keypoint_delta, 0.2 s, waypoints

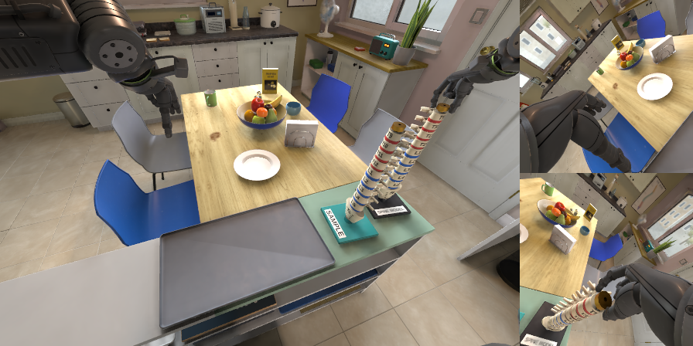R 487 254 515, -1 100 0, 5 0 100, 7, tips -3 26 104, 27 53 105, 6 38 58, -9 35 52, -18 34 48. L -189 227 398, 0 100 0, 14 0 -99, 81, tips 13 10 103, 18 -89 104, 3 -90 105, -11 -90 102, -24 -88 86. Base. Head -8 44. Camera 662, 0 70 72, 100 0 0

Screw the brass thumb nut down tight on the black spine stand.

R500500500500500506499500493t509510499i494490498m500500500r500500499l500500500 L500500500500500500500500500 B500500500 E500500
